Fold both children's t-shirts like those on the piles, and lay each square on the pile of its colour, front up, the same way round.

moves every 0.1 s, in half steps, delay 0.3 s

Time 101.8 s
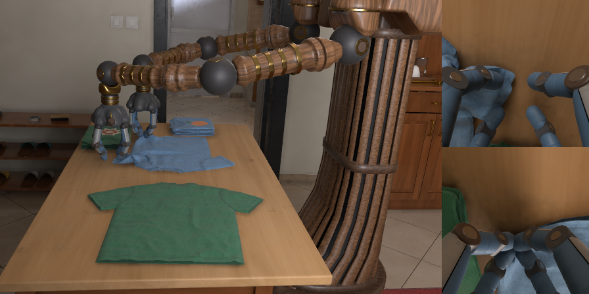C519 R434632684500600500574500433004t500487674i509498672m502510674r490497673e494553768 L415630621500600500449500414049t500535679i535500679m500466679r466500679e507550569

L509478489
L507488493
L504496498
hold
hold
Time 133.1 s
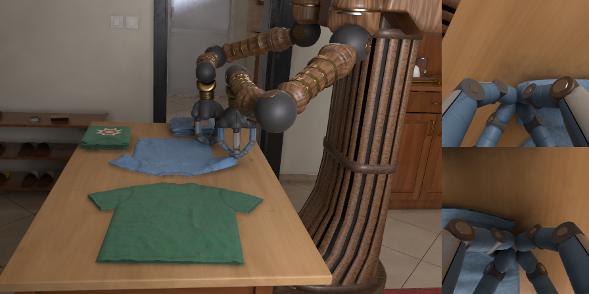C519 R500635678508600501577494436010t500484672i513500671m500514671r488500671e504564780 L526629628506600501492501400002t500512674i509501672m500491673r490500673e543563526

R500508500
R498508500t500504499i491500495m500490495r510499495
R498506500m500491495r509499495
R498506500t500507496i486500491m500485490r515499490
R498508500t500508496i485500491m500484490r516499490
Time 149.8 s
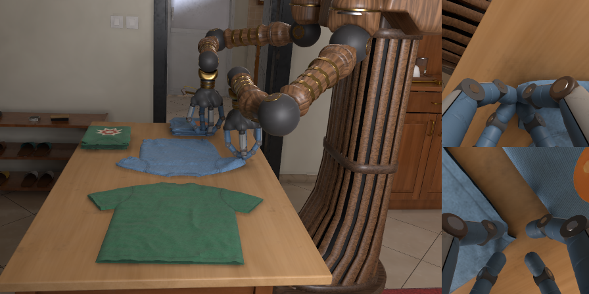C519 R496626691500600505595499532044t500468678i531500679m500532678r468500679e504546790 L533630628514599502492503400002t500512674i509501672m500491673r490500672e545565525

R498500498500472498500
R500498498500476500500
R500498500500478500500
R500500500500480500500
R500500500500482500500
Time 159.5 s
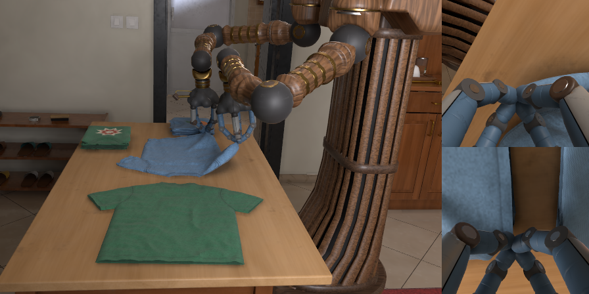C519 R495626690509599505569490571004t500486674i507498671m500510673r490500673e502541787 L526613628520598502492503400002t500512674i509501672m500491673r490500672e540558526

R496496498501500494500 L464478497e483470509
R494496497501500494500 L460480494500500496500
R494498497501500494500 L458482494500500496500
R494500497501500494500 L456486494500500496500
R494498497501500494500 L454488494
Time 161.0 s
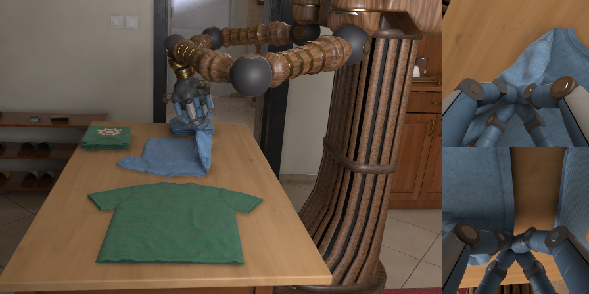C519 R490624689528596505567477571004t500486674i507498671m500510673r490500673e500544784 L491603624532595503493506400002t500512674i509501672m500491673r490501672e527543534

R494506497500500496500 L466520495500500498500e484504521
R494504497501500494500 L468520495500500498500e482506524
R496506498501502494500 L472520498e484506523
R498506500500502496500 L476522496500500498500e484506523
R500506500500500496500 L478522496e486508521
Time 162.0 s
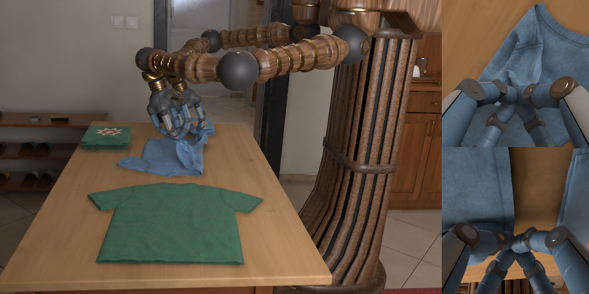C519 R487626689538592505564470570004t500486674i507498671m500510673r490500673e499547781 L473613623537593503493507400002t500512674i509501672m500491673r490501672e519541543

L496510498
hold
hold
hold
hold
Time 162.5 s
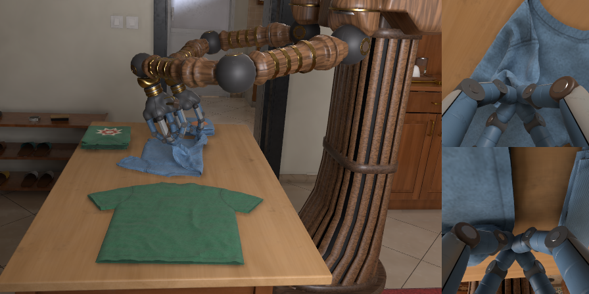C519 R487627689540591505564468570004t500486674i507498671m500510673r490500673e499548780 L470617622538592503493507400002t500512674i509501672m500491673r490501672e517543546

hold
R498500498500500498500 L502504498500500498500
R496500498499500494500 L502508498
R494500499501500492500 L502512500500500498500
R494498499501500492500e495494491 L502514500
R494498497501500492500 L502514498502500498500
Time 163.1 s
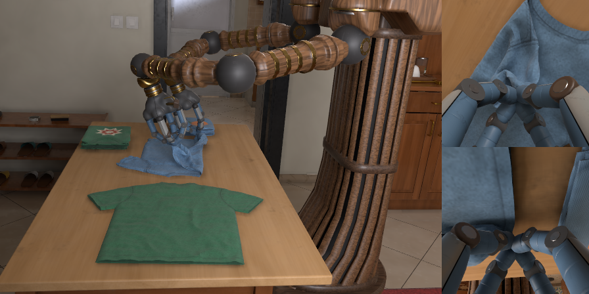C519 R487627689541591505563468570004t500486674i507498671m500510673r490500673e499548779 L470618622539592503493507400002t500512674i509501672m500491673r490501672e517544546

R492500497501500492500 L504514498502500496500
R492500497501500492500 L504516498500500496500
R492500499501500492500 L502516498
R494502499501500490500 L502514500500500498500
R494504497501500490500 L502514500500500496500
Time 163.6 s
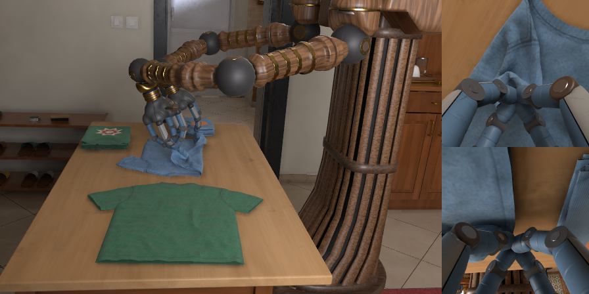C519 R484627689549587505560462570004t500486674i507498671m500510673r490500673e497548776 L470621623541591504493508401002t500512674i509501672m500491673r490501672e517546547

R494504497501500490500 L502516498500500496500
R496506500501500490500 L502516498
R496506500501500490500 L502514498500500498500
R496506498501500492500 L502512500500500498500
R496506498500500496500 L502510500500500498500
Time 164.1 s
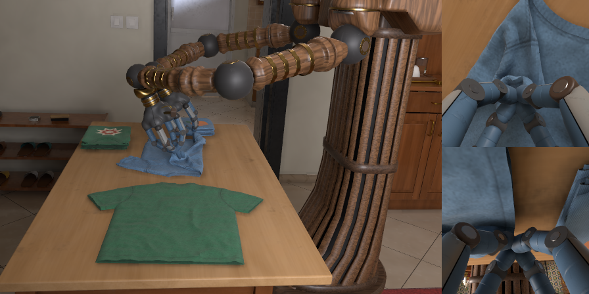C519 R482627689557582505556456570004t500486674i507498671m500510673r490500673e496551772 L470625623544590504493508401002t500512674i509501672m500491673r490501672e516549549

R498506498500500498500 L502510498
R500506498 L502508498
L502506500e493492507
Re496492498 L502504500
R500502500
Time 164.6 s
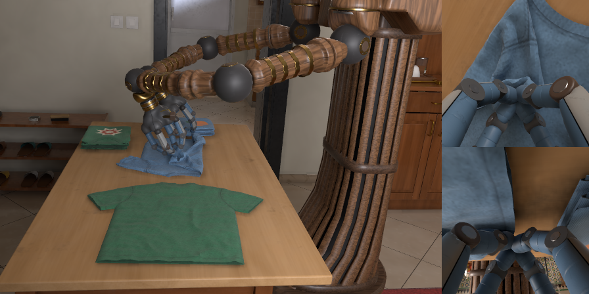C519 R481628689562579505554453570004t500486674i507498671m500510673r490500673e495553769 L471628623546589504493508401002t500512674i509501672m500491673r490501672e516551550

hold
R502500498
hold
L504500498
L508492497500500502500
L512484497500500504500
L516480495499500506500
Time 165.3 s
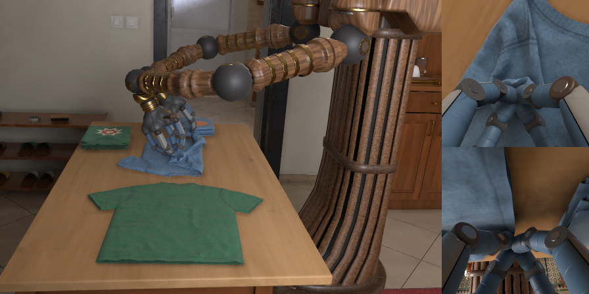C519 R481629689561579505554453570004t500486674i507498671m500510673r490500673e495552769 L471628623545589504493508401002t500512674i509501672m500491673r490501672e516550550

L520478496501500508500
L522476496501500508500
L524474496499498510500
L528476497499500510500
L532476497499500510500e512474477
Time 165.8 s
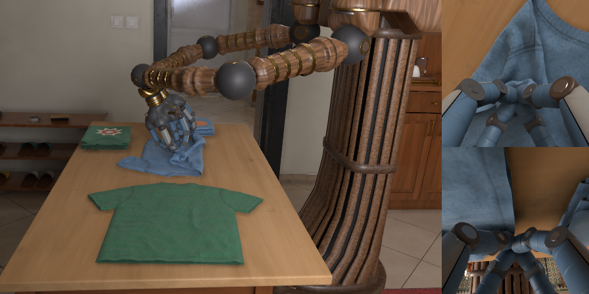C519 R481629689561579505554453570004t500486674i507498671m500510673r490500673e495552769 L474624623541591504493508401002t500512674i509501672m500491673r490501673e518548546

L536478497499500510500
L538480497499500510500
L539482495501500510500
L541484496501500510500
L542488498499500510500
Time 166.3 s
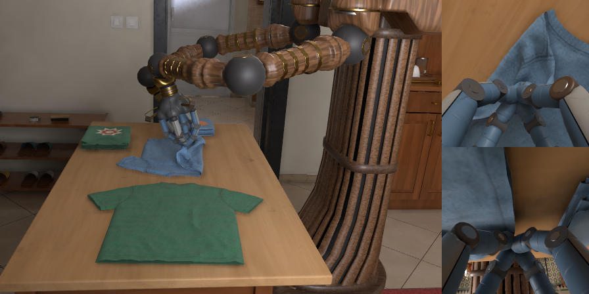C519 R481629689561579505554453570004t500486674i507498671m500510673r490500673e495552769 L481617622532595503493506400002t500512674i509501672m500491673r490501673e524543538

L542490500499500510500
L540492498499500510500e514484483
L540494498499500508500e514486483
L538496497499500508500e511488487
L536500499499500506500
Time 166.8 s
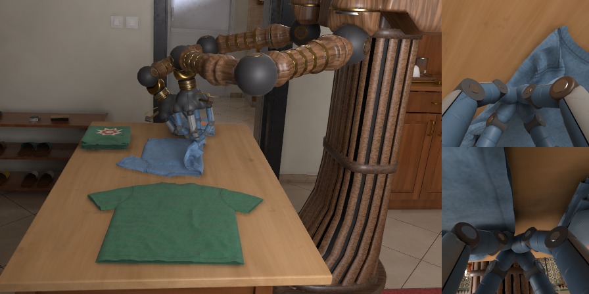C519 R481629689561579505554453570004t500486674i507498671m500510673r490500673e495552769 L492613622521598502492504400002t500512674i509501672m500491673r490501673e530541530

L532502499500500504500
L530502499
L526502498
L522504498
L514504497
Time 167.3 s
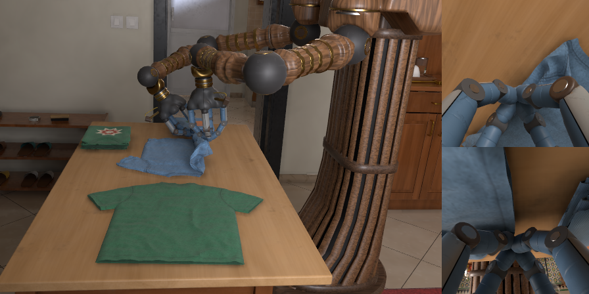C519 R481629689561579505554453570004t500486674i507498671m500510673r490500673e495553769 L501612622514599501492502400002t500512674i509501672m500491673r490501673e535539525

hold
hold
hold
hold
hold
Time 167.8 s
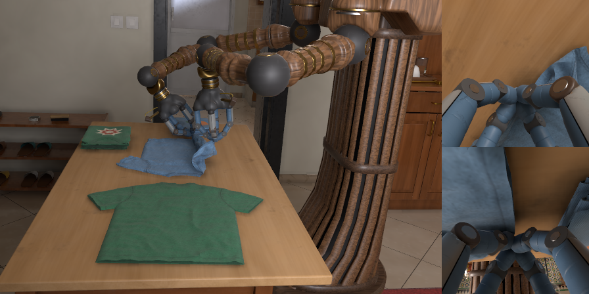C519 R481629689561579505554453570004t500486674i507498671m500510673r490500673e495553769 L506612622514599501492503400002t500512674i509501672m500491673r490501673e536540524

L510502501
L520502502
L528504502500500502500
L530506503
L532508503500500502500
L534510505e498498502
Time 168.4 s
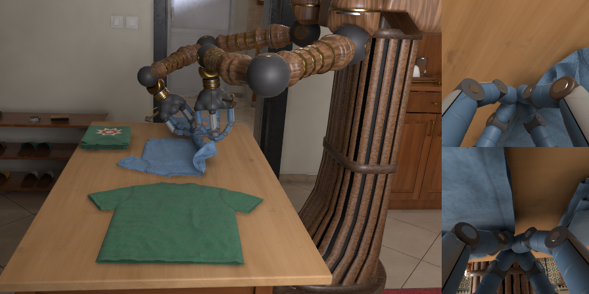C519 R481629689561579505554453570004t500486674i507498671m500510673r490500673e495553769 L508612622514599501492503400002t500512674i509501672m500491673r490501673e536540524

L534512505502500502500e500498502
L534514503
L534514503
L532514503500500502500
L530516503
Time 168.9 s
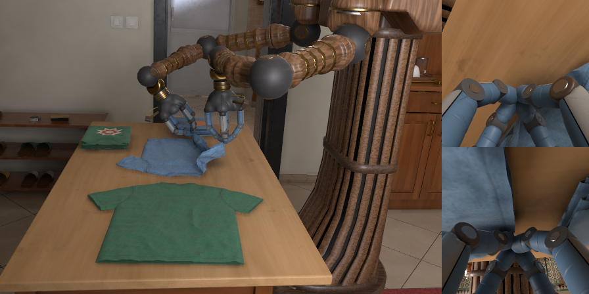C519 R481629689561579505554453570004t500486674i507498671m500510673r490500673e495552769 L516614624512599501492502400002t500512674i509501672m500491673r490501673e538541523

L526516502
L522514502
L518514500
L510508499
hold
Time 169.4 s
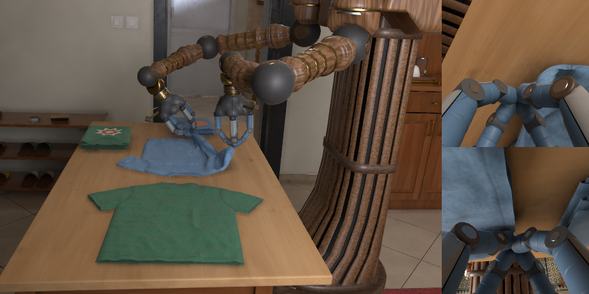C519 R481629689561579505554453570004t500486674i507498671m500510673r490500673e495552769 L524618625511599501492502400002t500512674i509501672m500491673r490501673e539544522

hold
hold
L502502498
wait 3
L494496497
L488490497500500498500
L484488497500500496500
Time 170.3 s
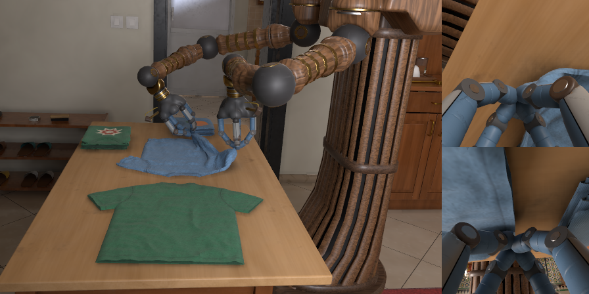C519 R481629689561579505554453570004t500486674i507498671m500510673r490500673e495552769 L526619626511599501492502400002t500512674i509501672m500491673r490501673e540546522

L482488496501500494500
L478486496501500494500
L476486496501500494500
L474488496501500494500
L470488495501500494500
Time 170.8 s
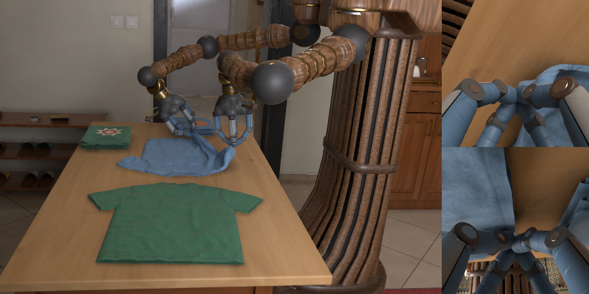C519 R481629689561579505554453570004t500486674i507498671m500510673r490500673e495552769 L522616625514599502492503400002t500512674i509501672m500491673r490501673e539544523

L468488495501502494500e483482511
L468490495501500494500e480484516
L466492495501500494500e480486516
L463494493501500492500
R500502498 L462496495501500492500
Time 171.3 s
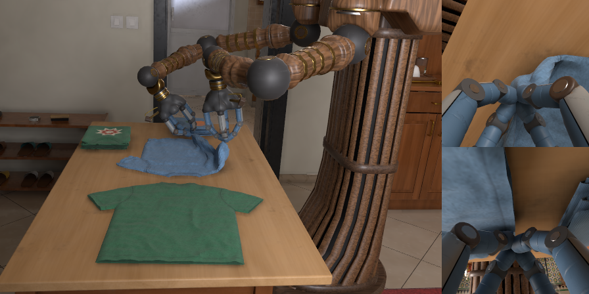C519 R481629689561579505554453570004t500486674i507498671m500510673r490500673e495552769 L514612624520598502492504400002t500512674i509501672m500491673r490501673e536541525

L462498495501500494500
R500500498 L461500492501500494500
R500500498 L460502494501500492500
L460508494501500492500
R500502500 L462510495501500492500
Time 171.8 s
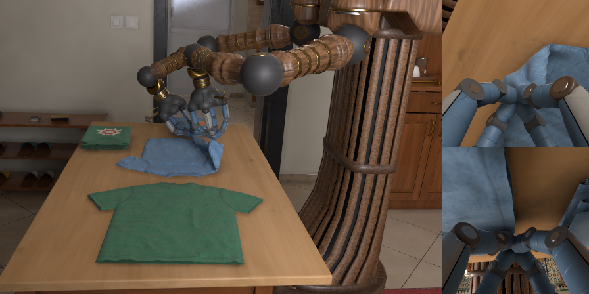C519 R481629689561579505554453570004t500486674i507498671m500510673r490500673e495553769 L504610623527596503492505400002t500512674i509501672m500491673r490501673e532540528

R498502498 L462512495501500494500e476494526
R498500498 L462516495501500494500
R498500498 L464518495501500492500
L466520495501500494500
R498502498 L468522495501500494500
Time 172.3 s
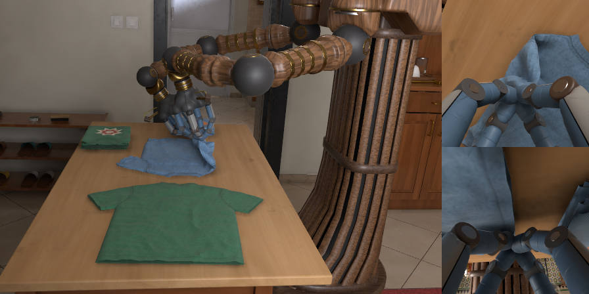C519 R480629689561579505554453570004t500486674i507498671m500510673r490500673e495553768 L493612622535593503493506400002t500512674i509501672m500491673r490501673e527541533

R498502498 L472524496501500494500
R496500498 L474524496499500494500
R496500498 L476526496498500496500t500486491
R498502500 L478528496
R498502500 L480526498e486504521
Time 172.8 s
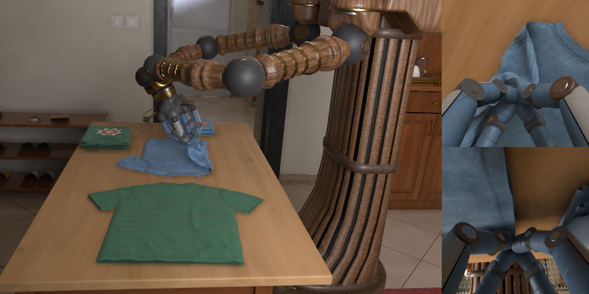C519 R479629689561579505554453570004t500486674i507498671m500510673r490500673e494553768 L483617621543590504493508401002t500512674i509501672m500491673r490501673e522545540

R498502498 L482524496e486500519
R498500498 L484524497e488502517
R498500498 L488524497
R496500498 L492522497
L496514498
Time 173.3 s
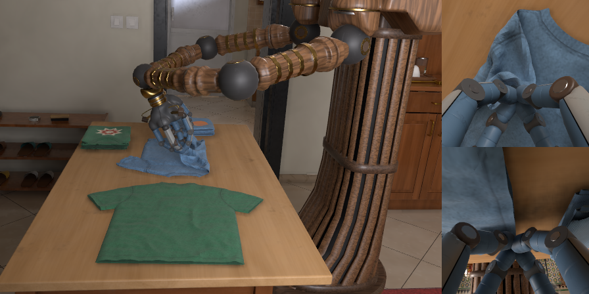C519 R478629688561579505554453570004t500486674i507498671m500510673r490500673e494553767 L477624620545589504493507400002t500512674i509501672m500491673r490501673e519548545

R502502500 L500504498
hold
hold
hold
hold
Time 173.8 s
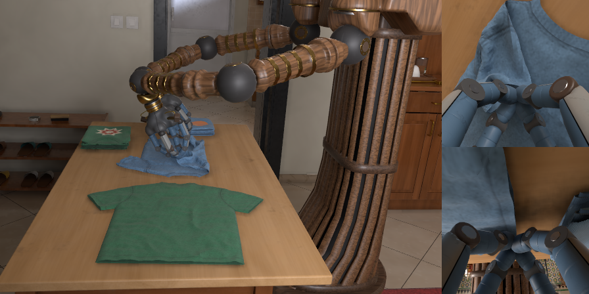C519 R477629688561579505554453570004t500486674i507498671m500510673r490500673e494553766 L474628620545589504493507400002t500512674i509501672m500491673r490501673e518550546

R498500498 L498502500
L494504499
R496502498 L492506499
R496502500 L490506499
R496500500 L492504499
R496500498 L494502499
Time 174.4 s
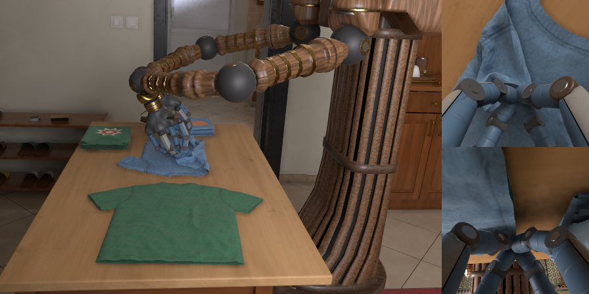C519 R476629688561579505554453570004t500486674i507498671m500510673r490500673e494553766 L473628620545589504493507400002t500512674i509501672m500491673r490501673e518550547

L498502500
L500502498
hold
hold
hold
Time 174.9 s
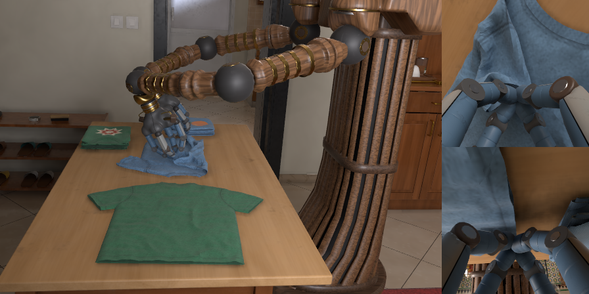C519 R475629688561579505554453570004t500486674i507498671m500510673r490500673e494553765 L471629621545589504493507401002t500512674i509501672m500491673r490501673e517550549

Ri484502489 Lm500519487
R500502500t500508495i491502494m500488492r512500492 L500502498t500492495i489499493m500512493r512499493
Rt500495501i508502503m500504501r495500501 L498502498t500506501i506499501m500495501r495499501
R500500500t500487504i519502507m500516505r484500505 Lt500514504i517499506m500483506r484499506
R498500498t500486504i519501507m500516505r482500506 L500500498t500515504i517499506m500483505r483499506
R498500498t500492503i512500505m500511504r488500505 L498500498502500500500t500508503i511499505m500489505r489500505
R496500498500500504500t500495501i508500502m500508502r492500502 L494500497502502502500t500505501i508500502m500492502r492500502
R492498497499500508500 L490498497502504504500
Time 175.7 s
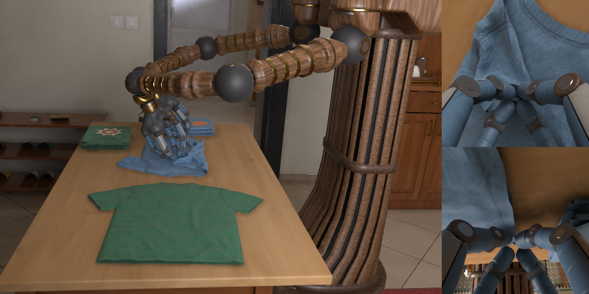C519 R474629689561579505554453570021t500478677i518500676m500519676r481500675e494553765 L470629620545589504493507400020t500522677i518501676m500481676r481500676e517550549

R486494497501500512500e497476506 L486494499501506506500
R484492497501500514500 L484492499503508506500t500501500
R484488497499500514500 L484490497503508506500
R482486496499500516500 L482488496503508508500e491480507
R480482496498500518500 L480486498503508510500
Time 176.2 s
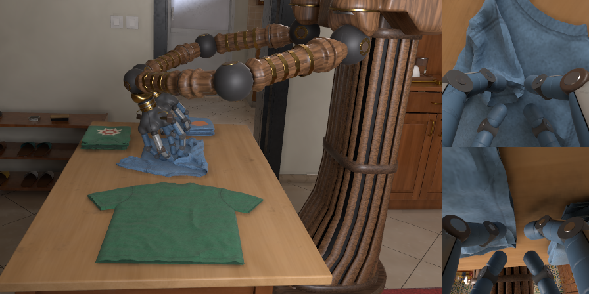C519 R471629688556583505557457570040t500470679i529500679m500530679r470500679e493551766 L467628620542591503489509401039t500529679i529500679m500471679r471500679e516550549

R482480494498500518500 L480482496503508508500
R484480495499500516500 L482478496503508508500
R482476494499500516500 L484476497503508508500
R484474495499500514500 L486478497501506506500
R486476495501500510500 L486478497502504504500
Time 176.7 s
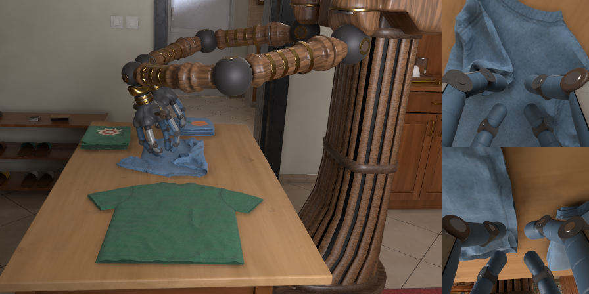C519 R465624687543590504563467571040t500470679i529500679m500530679r470500679e493545769 L461624620535593503481511402039t500529679i530500679m500470679r470500679e516546550

R488480495e495480493 L486478497502502504500
R490482495e496482496 L490482497
R496490496 L496490498
hold
hold
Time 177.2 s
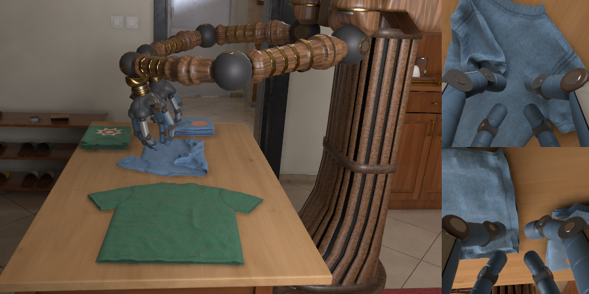C519 R461618686534594504565473571040t500470679i529500679m500530679r470500679e493540770 L456618619531595503476511404039t500529679i530500679m500470679r470500679e515542549

hold
R496500500500500504500t500498500i502500500m500501500r499500500 L486502501500496502500t500502500i502500500m500498500r498500500e488490517
R488500501499498506500 L470502501499490506500e484488523
R484500503499496508500 L460502500497486508500m500499500
R482502500499496510500 L456502500497486510500
R480502500499496510500 L454502502497484510500
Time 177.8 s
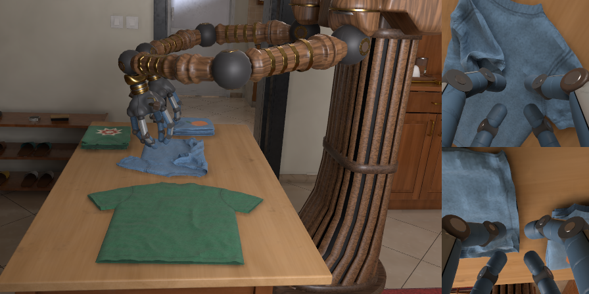C519 R460617686533594504566474571041t500470679i530500679m500530679r470500679e493538770 L454617619530595504477511403040t500530679i530500679m500470679r470500679e514541550

R482502502501494512500 L453504504497482512500
R482502502501494512500 L454506502499482514500e486492523
R482504500499494512500 L454506502499480514500e488490521
R482506500499494514500 L456506502497480514500
R486508501501494514500 L460510502497480514500
